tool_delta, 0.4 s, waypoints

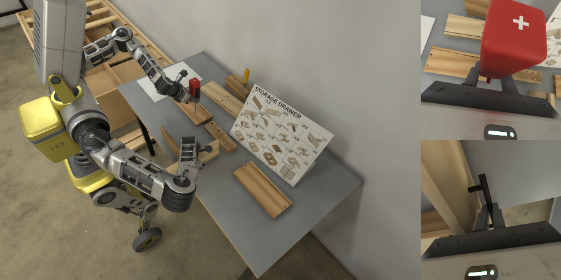R -85 946 528, 0 100 0, 57 0 -82, 11. L -81 808 862, 56 73 39, 57 0 -82, 42. Base. Camera 1001, 0 80 60, 100 0 0

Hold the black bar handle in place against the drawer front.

R500500499500500500489 L489580504490503511460 B500500500
